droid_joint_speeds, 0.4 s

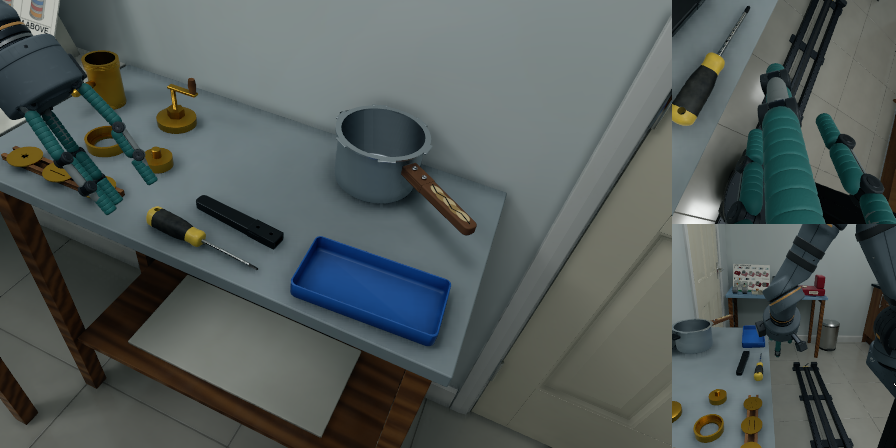R joints -38 51 21 133 -84 52 46, 431 -158 137, -5 -66 -75, -19 -73 66, 62. Torso joints 718. Base. Camera 71 -584 592, 68 23 -69, 41 -91 10

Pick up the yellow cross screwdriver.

[0.06, -0.64, 0.68, -0.33, -0.12, 0.33, -1.41, 0.52, 0.000, 0.000, 0.000, 0.000]
